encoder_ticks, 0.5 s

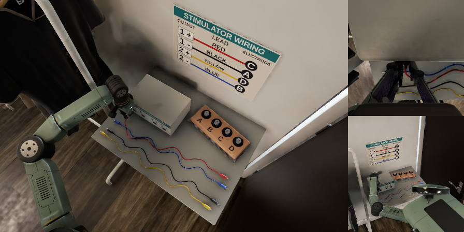R joints -58 103 83 86 77 98 158, 769 132 54, 0 0 -100, -14 -99 0, 11. Torso joints 591. Base. Camera 441 -267 1020, 39 19 -90, 44 -90 0
1392,3221,2995,3021,2929,3159,3851,11,591,0,0,2048

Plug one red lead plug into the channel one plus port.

1430,3220,3006,2966,2937,3160,3870,0,591,0,0,2048
